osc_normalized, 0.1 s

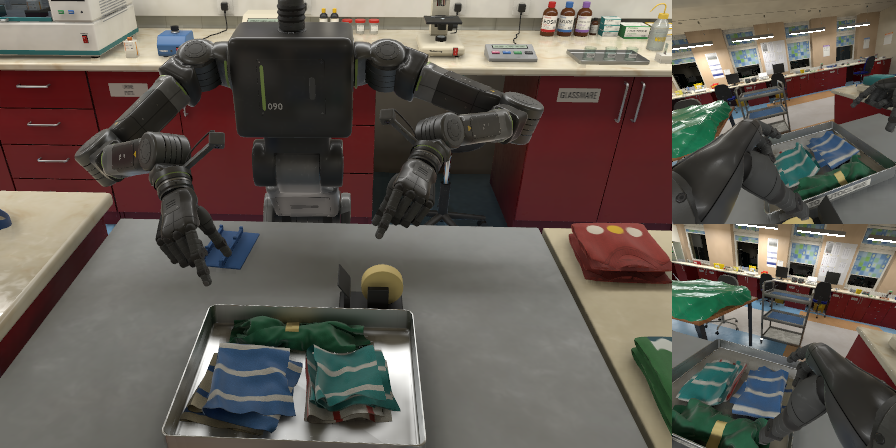R 626 -81 989, 20 50 -84, 98 -7 19, 72, tips 15 -13 123, 15 105 123, 6 43 74, -10 40 66, -21 39 59. L 536 188 1011, 29 -53 -80, -94 0 -34, 72, tips 15 12 123, 15 -105 124, 6 -44 74, -10 -40 66, -21 -39 60. Base. Camera 1395 132 1520, -86 -2 -51, -2 100 0

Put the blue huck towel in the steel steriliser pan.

[-0.054, -0.039, 0.017, -0.005, -0.021, 0.009, -0.49, 0.000, 0.000, 0.000, 0.000, 0.000, 0.000, 0.000, 0.000, 0.000, 0.000, 0.000, 0.000, 0.000, 0.000, 0.000, 0.000, 0.000, 0.000, 0.000, 0.000, 0.000, -0.49, 0.000, 0.000, 0.000, 0.000, 0.000, 0.000, 0.000, 0.000, 0.000, 0.000, 0.000, 0.000, 0.000, 0.000, 0.000, 0.000, 0.000, 0.000]
